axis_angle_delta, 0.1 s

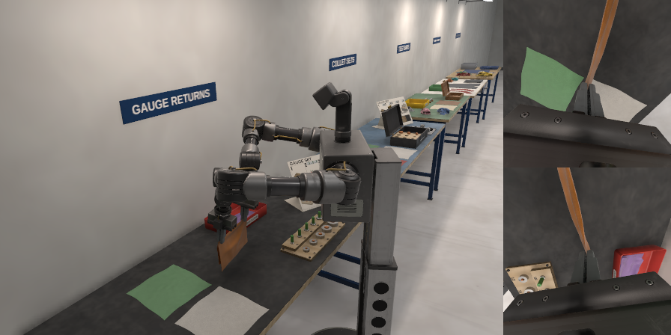R 474 -32 194, 15 -6 -99, 94 -31 16, 2. L 540 157 194, 15 -6 -99, -94 31 -16, 2. Base. Camera 195 1438 985, 15 -93 -34, -99 -14 -5

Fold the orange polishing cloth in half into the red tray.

right position: 4.0 -1.6 0.4; rotation: -0.20 -0.55 0.81 4.3; gripper: 0.3
left position: 2.9 -1.3 0.3; rotation: -0.14 -0.64 0.75 4.6; gripper: 0.3
